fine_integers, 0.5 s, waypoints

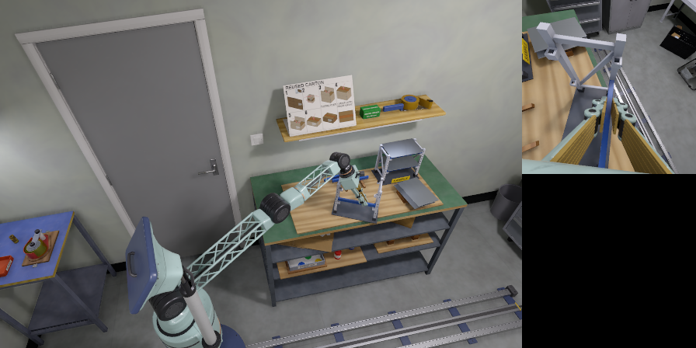R -1155 252 163, -23 44 -87, 89 46 0, 11. Base. Camera 132 868 1678, -47 -56 -68, -72 69 -8
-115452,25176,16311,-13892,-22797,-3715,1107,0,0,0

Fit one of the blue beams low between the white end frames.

-115447,25199,15452,-13888,-22790,-3711,33,-13,8,0
